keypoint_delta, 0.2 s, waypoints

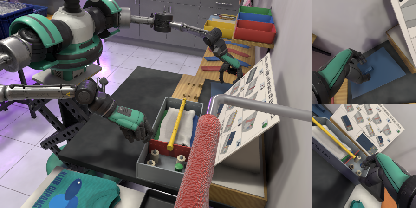R -33 531 577, 20 98 -1, 98 -20 -5, 28, tips 15 25 125, 23 68 125, 6 68 125, -10 40 66, -21 39 60. L 359 541 991, 0 100 -1, -99 0 16, 40, tips 15 -19 125, 23 -74 125, 6 -74 125, -10 -40 66, -21 -39 59. Base. Camera 664, 3 57 82, 100 -4 0

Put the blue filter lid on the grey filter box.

R499500500498501500506498500t499500500i500500500m500501500r500500500l500501500 L505508506497501502506501500t500501499i500499500m501500500r500500500l500500500 B500500500
